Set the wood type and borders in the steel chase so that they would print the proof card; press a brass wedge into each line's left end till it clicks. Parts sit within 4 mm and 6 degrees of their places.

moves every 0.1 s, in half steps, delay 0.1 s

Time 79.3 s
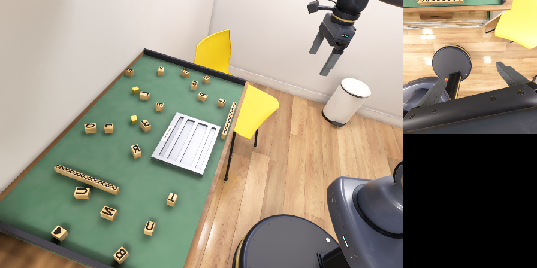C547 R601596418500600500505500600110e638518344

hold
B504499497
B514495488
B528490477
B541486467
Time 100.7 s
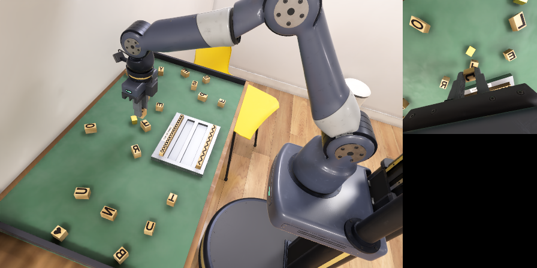C547 R473639390499600500529500596023e544542369

R580498517498402499500
R582498516498402499500
R582500516500400500500
R582506516502402501500
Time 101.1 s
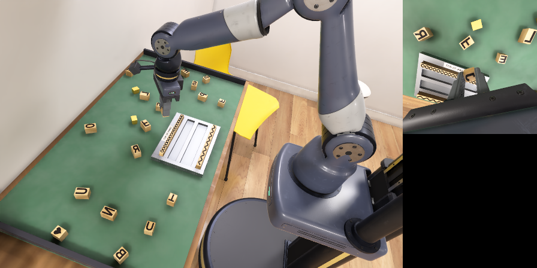C547 R490639393500600500457500590023e555533370

R580516515501404498500
R574522515501412498500
R555524511500434500500
R535520507500458500500
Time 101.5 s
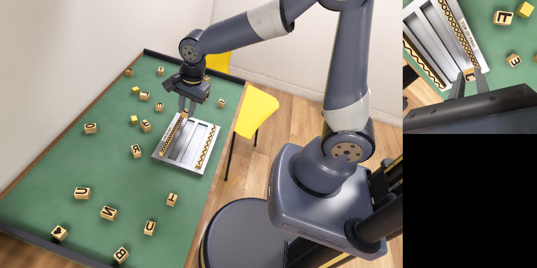C547 R507643397500600500410500543023e563528371

R518510504500480500500
R504502501500494500500
hold
hold
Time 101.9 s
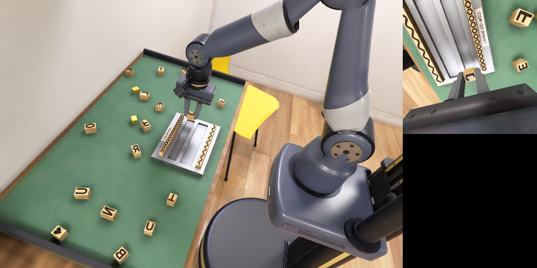C547 R510646397500600500405500531023e565528372

R503512500
R503524500
R502526501
R502522501
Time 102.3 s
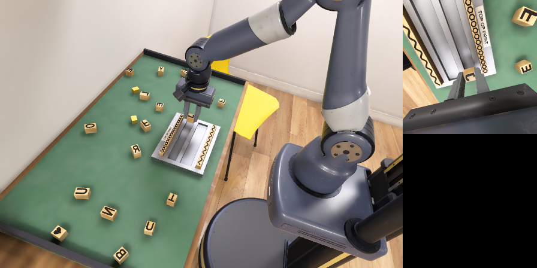C547 R510648397500600500405500531023e563529372

R503516502
R503512505
hold
hold
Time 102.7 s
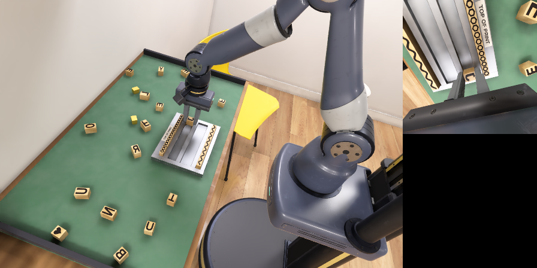C547 R510652398500600500405500531023e561530374

hold
R502500501500500500510
R502500501500500500505
hold
hold
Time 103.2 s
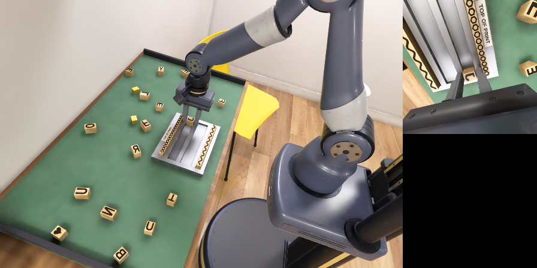C547 R510652398500600500405500531028e561530374

R502490501
R502474501
R501456493500502500500
R496442482500508500500
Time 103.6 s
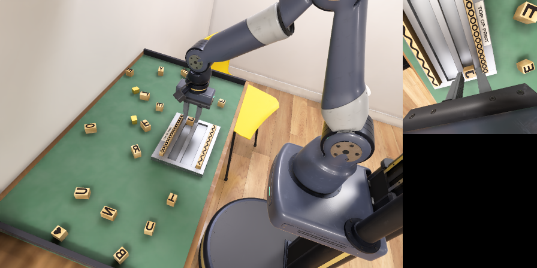C547 R510649398500600500405500531028e562529373

R491448460500518500500
R485470435500530500500
R480488413500540500510
R475496396500546500500
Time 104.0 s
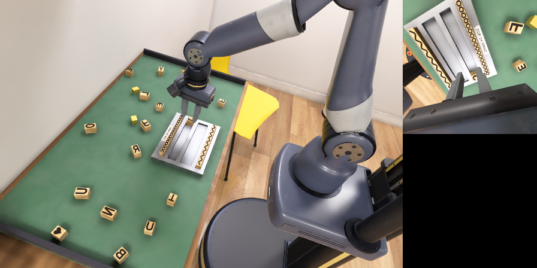C547 R507640387500600500412500547028e567525367

R474498388500550500500
R472500387498554499500
R472500387497554500500
R472500387499554502500
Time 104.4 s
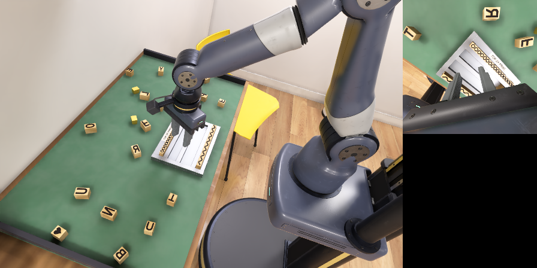C547 R501640363500600501436500577038e565525358

R472500387499554502500
R472500387498552499500
R472506387498552499500
R472518387499554502500
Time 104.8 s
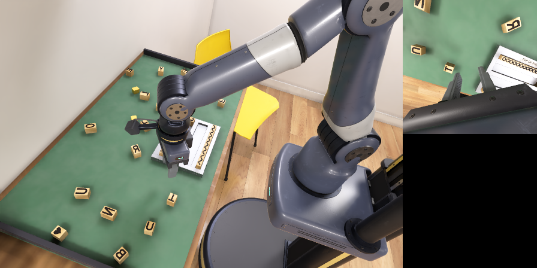C547 R495640338500600501470499595038e561528348

R471526388499552502500
R473528392499550502500
R479528410499542502500
R485524438497530500500
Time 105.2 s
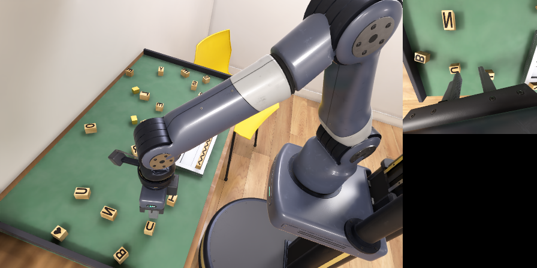C547 R489646314500600501508499600038e553534336

R492516468497516500500
R497508490
R500500500499502502500
hold
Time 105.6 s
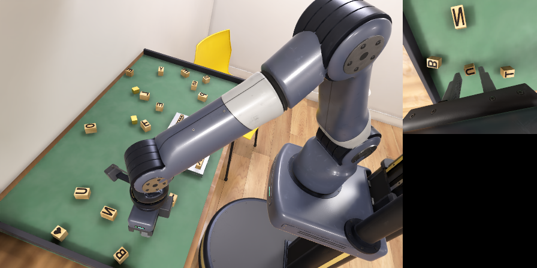C547 R487649307500600500518500598038e550538331

R502498501500500500500
hold
hold
R500514503500502500500
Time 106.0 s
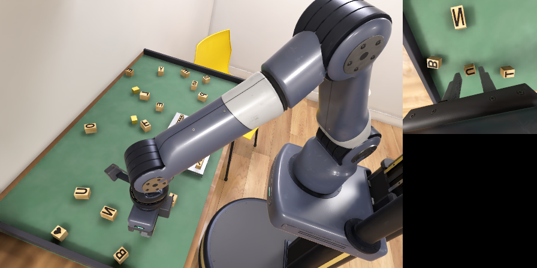C547 R487649307500600500519500598038e550538331

R499528502500504500500
R499528502
R502518501500500500476
R503508502
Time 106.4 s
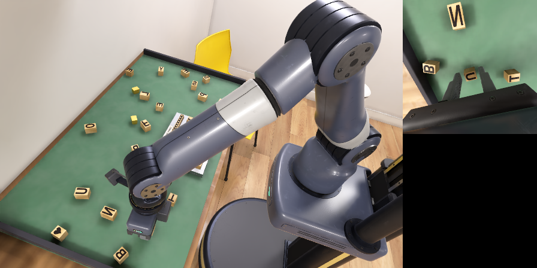C547 R487654307500600500520500598038e547540330

hold
hold
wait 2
R502496501
R502482501
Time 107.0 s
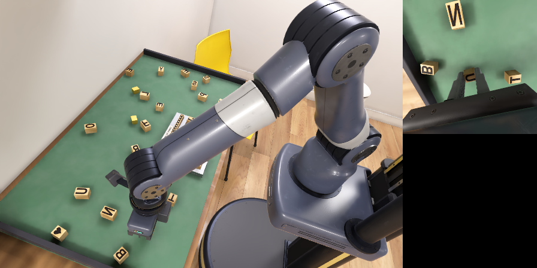C547 R487655308500600500520500598023e547541330

R502464504
R504448514499494502500
R509438530500486500500
R515444558500472500500
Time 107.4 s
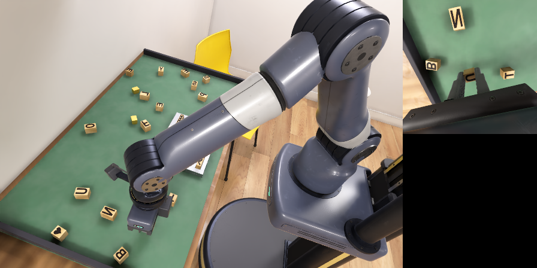C547 R487648309500600500518500598023e550537332

R523454584500458500500
R528474606500448500500
R531490619501442498500
R532498624501440498500
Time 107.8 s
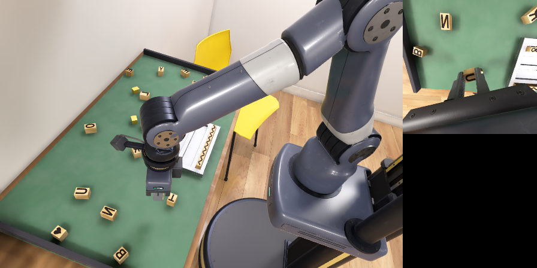C547 R491638326499600500489500599023e558530342

R532500627500438500500
R533500626502438501500
R533500626502436501500
R532506624503438500500
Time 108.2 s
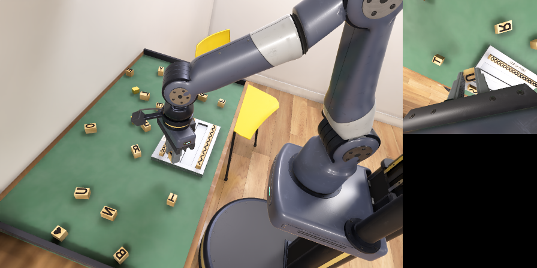C547 R498638353500600499446500584023e563526353

R531514626503438500500
R532522624502438501500
R531526613500444500500
R522526586501458498500
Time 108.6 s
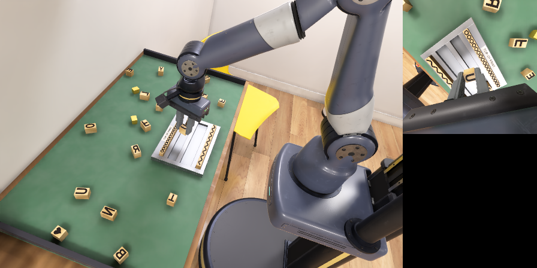C547 R505641379500600499414500551023e566526363

R514520554503474500500
R506512525502488501500
hold
hold
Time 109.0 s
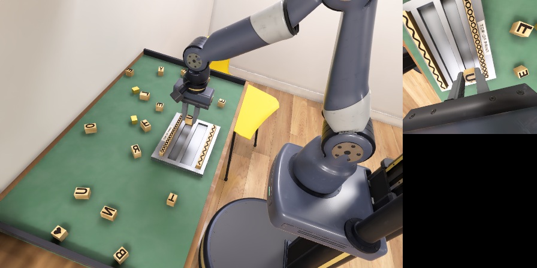C547 R508646392500600500405500531023e564528370

hold
R503510500
R503522500
R502526501
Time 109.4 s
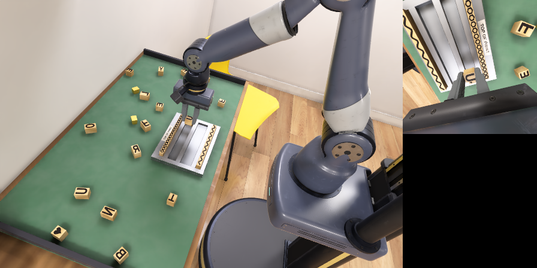C547 R508647392500600500405500531023e563528370

R502522501
R502516504
R503512505
hold
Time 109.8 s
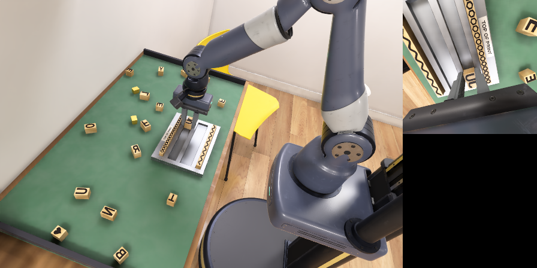C547 R508652393500600500405500531023e560530371

R503502502
hold
hold
R502500501501498498510
R502500501501498498505
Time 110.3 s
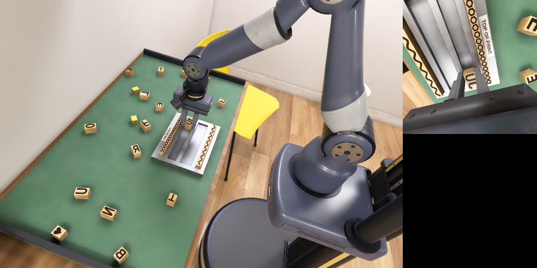C547 R508652393500600500405500531025e560530372

hold
hold
R502490501
R502472501
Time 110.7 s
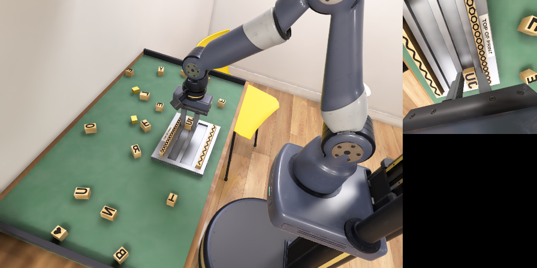C547 R508652393500600500405500530028e560530372

R502454507500506500500
R505442517500516500500
R510452536500532500500
R514476557500550500500
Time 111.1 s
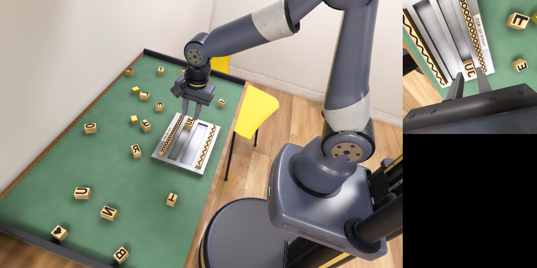C547 R509642396500600500408500538028e565527370

R518494580500568500510
R523500594500584500500
R523500600500590500500
R525498604500590500500
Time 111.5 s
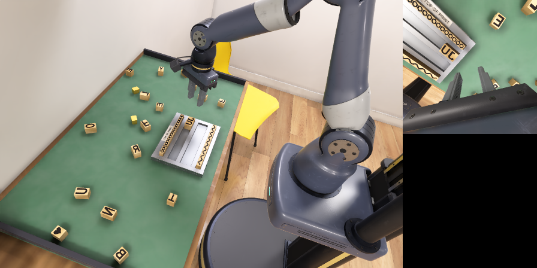C547 R513641414500600500441500581038e567528377

R525498604501590498500
R525500604503592500500
R525506601502590501500
R524512603500592500500
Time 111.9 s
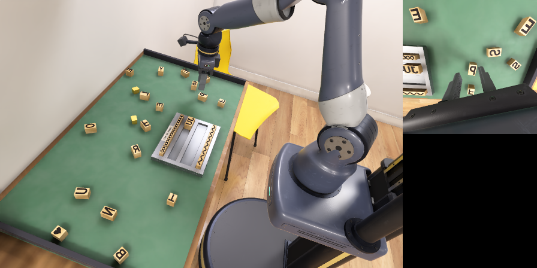C547 R518641436500600500506500600038e567532387

R523518600501590498500
R523526600501588498500
R520528582500572500500
R512524556502550501500
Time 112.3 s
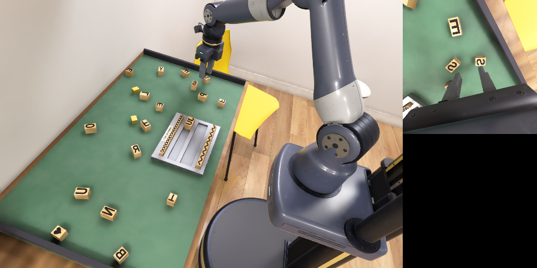C547 R523646458500600499566500575038e567540401

R508514529503528500500
hold
R500500500
R500500497
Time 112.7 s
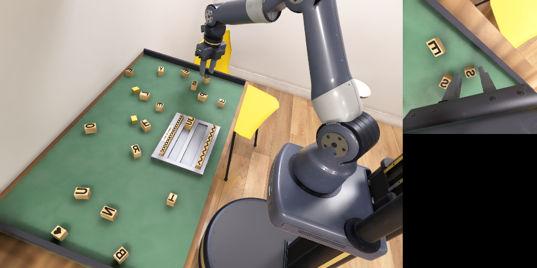C547 R525648464500600500578500562038e566544406

R501500498
hold
R501500498
R504514495499502502500
R507526495499504502500
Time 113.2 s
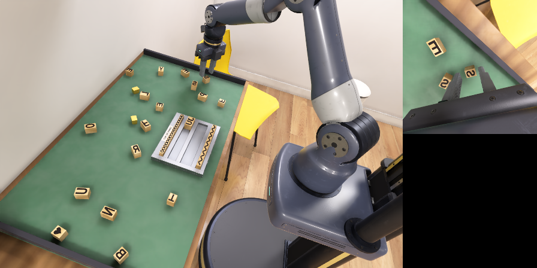C547 R525649464500600500578500562038e566544406

R505526497
R503518500500500500476
R501508498
hold
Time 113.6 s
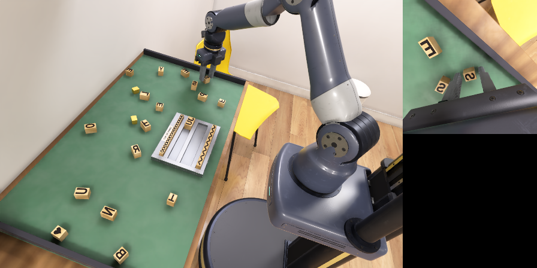C547 R525654463500600500579500561038e565546408

R501498498
hold
hold
R501496498
R501480498
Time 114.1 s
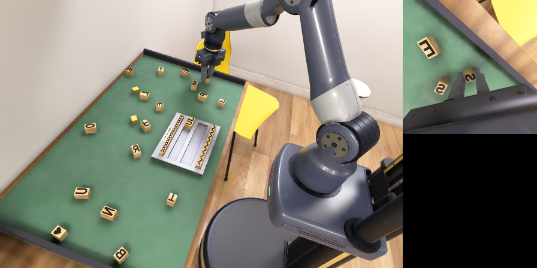C547 R525654463500600500579500561023e565546408

R500464497
R497448488502490501500
R494440472500478500500
R488446447500458500500
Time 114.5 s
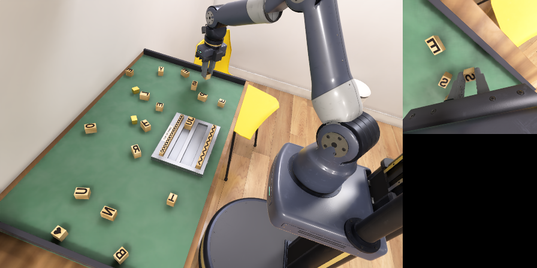C547 R525648462499600500577500563023e567543405

R483460425500440500500
R477476406500424500500
R475492393500412500500
R474498388500408500500
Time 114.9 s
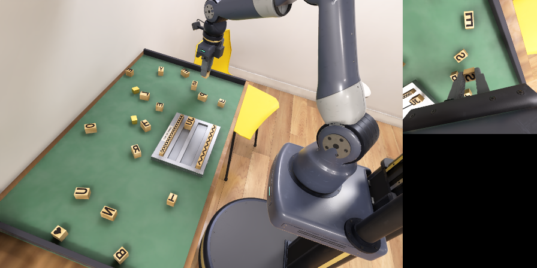C547 R521639447500600500544500590023e568534394

R475498389500410500500
R475498389498408499500
R475500389498408499500
R475504389499408502500
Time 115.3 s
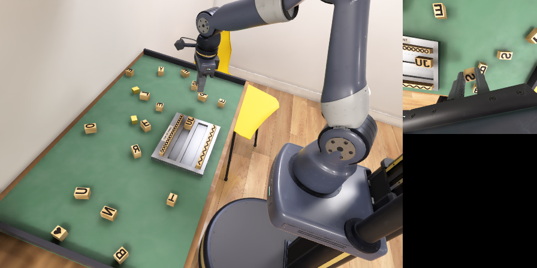C547 R515639423500600501476499597023e568529381

R474510391499410502500
R476520392500410500500
R477526400498416499500
R484524426497438500500
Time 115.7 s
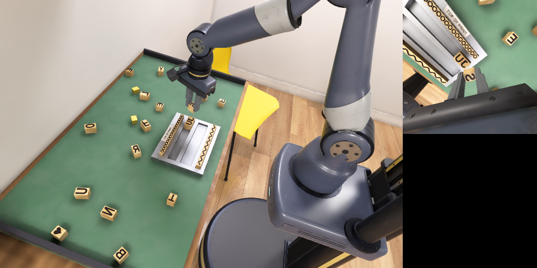C547 R509641399500600501420499560023e566527371

R490520454499462502500
R496512479499482502500
hold
hold
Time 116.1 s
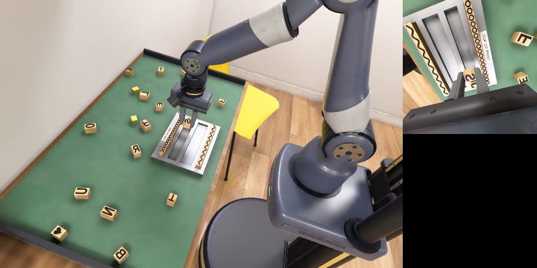C547 R506646388500600500405500531023e563527367

hold
R503510502
R503522502
R503524502
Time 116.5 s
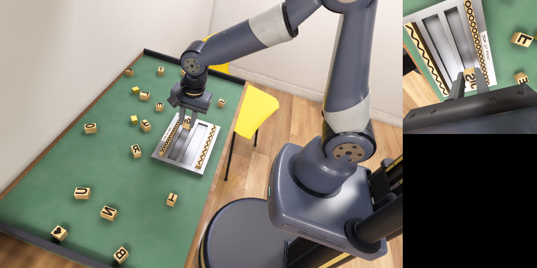C547 R507646388500600500405500531023e563528368

R502520501
R503516502
R503512505
R503506505
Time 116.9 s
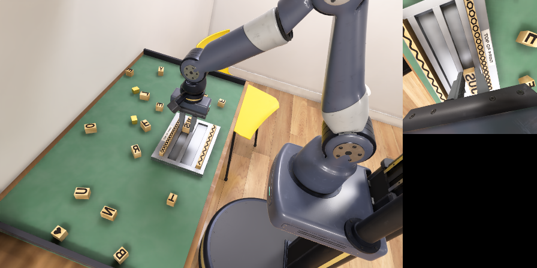C547 R507651388500600500405500531023e560530369

hold
hold
R503500502501500498510
R503500502501500498505
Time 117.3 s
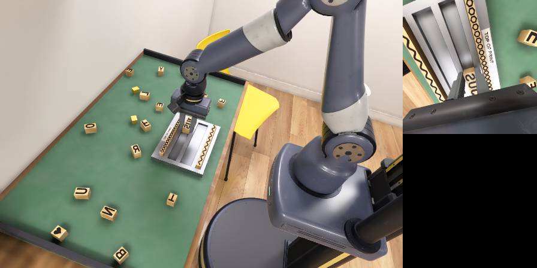C547 R507652388500600500405500531023e559530369

R502500501
hold
R500490500
R500474500
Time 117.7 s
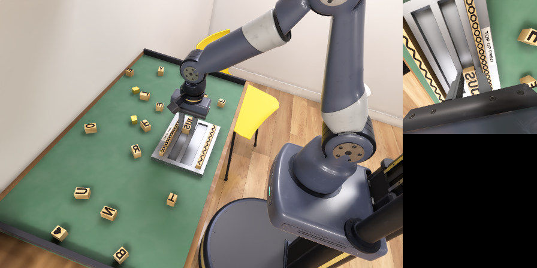C547 R507652389500600500405500531028e559530369

R501456493499496502500
R501444483499488502500
R498454463500474500500
R494478439500456500500
